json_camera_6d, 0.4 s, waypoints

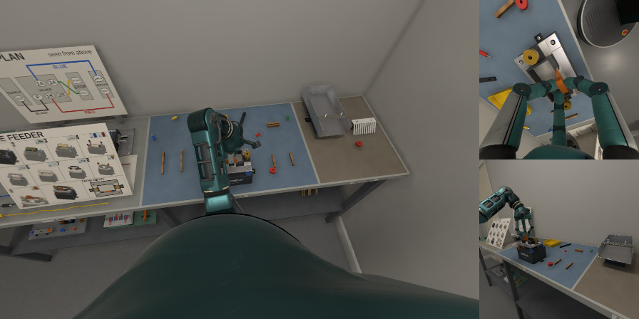R -33 -10 778, 1 52 85, -79 53 -31, 12, tips 0 -12 151, 16 9 152, -11 6 152. Base. Camera 1688, 0 -52 -86
{"arm": {"position": [-0.033, -0.010, 0.778], "rotation": [0.614, 0.673, -0.413, -0.789, 0.527, -0.315], "gripper": 0.012, "thumb": [0.000, -0.012, 0.151], "index": [0.016, 0.009, 0.152], "middle": [-0.011, 0.006, 0.152]}, "base": [0.000, 0.000, 0.000]}

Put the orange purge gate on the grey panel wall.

{"arm": {"position": [-0.034, -0.007, 0.783], "rotation": [0.614, 0.673, -0.413, -0.789, 0.527, -0.314], "gripper": 0.000, "thumb": [0.001, -0.009, 0.150], "index": [0.006, 0.002, 0.147], "middle": [-0.006, 0.008, 0.150]}, "base": [0.000, 0.000, 0.000]}
